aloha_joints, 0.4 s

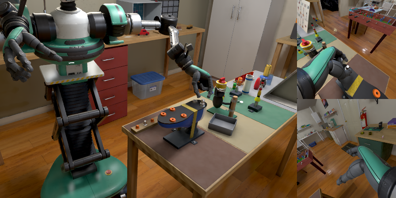R joints 62 64 -35 133 -140 79 -60, 527 -187 409, 63 56 -54, 70 -72 6, 96, tips 15 -12 123, 21 106 124, 4 106 125, -13 107 122, -28 104 102. L joints 75 88 -79 121 36 -63 134, 524 404 193, 58 -27 -77, -33 -94 7, 16, tips 15 -25 124, 15 -69 125, 6 -43 73, -10 -40 63, -21 -39 59. Torso joints 263. Base. Camera 1136 -254 614, -75 47 -46, 51 86 5
[1.308, 1.544, -1.386, 2.113, 0.629, -1.091, 2.345, 0.17, 0.015, -0.025, 0.124, 0.015, -0.069, 0.125, 0.006, -0.043, 0.073, -0.010, -0.040, 0.063, -0.021, -0.039, 0.059, 1.088, 1.119, -0.609, 2.329, -2.449, 1.371, -1.048, 1.00, 0.015, -0.012, 0.123, 0.021, 0.106, 0.124, 0.004, 0.106, 0.125, -0.013, 0.107, 0.122, -0.028, 0.104, 0.102, 0.263, 0.000, 0.000, 0.000]

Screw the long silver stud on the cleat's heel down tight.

[1.356, 1.370, -1.329, 2.014, 0.770, -1.459, 2.423, 0.17, 0.015, -0.025, 0.124, 0.016, -0.069, 0.125, 0.006, -0.043, 0.074, -0.010, -0.040, 0.066, -0.021, -0.039, 0.059, 1.088, 1.119, -0.608, 2.329, -2.449, 1.371, -1.048, 1.00, 0.015, -0.012, 0.123, 0.021, 0.106, 0.124, 0.004, 0.106, 0.125, -0.013, 0.107, 0.122, -0.028, 0.104, 0.102, 0.263, 0.000, 0.000, 0.000]
